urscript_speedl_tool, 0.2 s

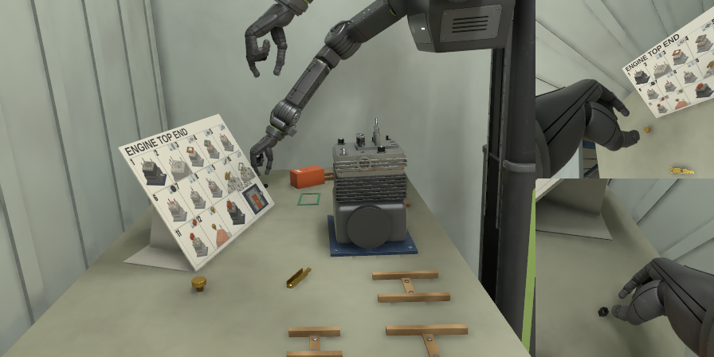R -48 391 1451, 0 100 -1, -97 -1 -23, 5, tips 13 27 104, 13 52 105, 5 37 62, -8 34 55, -18 33 50. L -6 48 902, 0 100 0, 99 0 -10, 14, tips 12 -21 104, 13 -59 106, 5 -37 62, -8 -33 55, -18 -33 50. Base. Camera 1184, -2 27 96, 100 8 0

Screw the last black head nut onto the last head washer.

speedl(in_tool([0.003, -0.007, 0.023, 0.05, 0.00, -0.35]), a=5) # right
rq_move(219) # right
set_thumb([0.001, -0.026, 0.001]) # right
set_index([0.000, 0.026, 0.000]) # right
set_middle([0.000, 0.000, 0.000]) # right
set_ring([0.000, 0.000, 0.000]) # right
set_little([0.000, 0.000, 0.000]) # right
speedl(in_tool([0.000, 0.000, 0.000, 0.00, 0.00, 0.00]), a=5) # left
rq_move(209) # left
set_thumb([0.000, 0.000, 0.000]) # left
set_index([0.000, 0.000, 0.000]) # left
set_middle([0.000, 0.000, 0.000]) # left
set_ring([0.000, 0.000, 0.000]) # left
set_little([0.000, 0.000, 0.000]) # left
set_base([0.000, 0.000, 0.00])
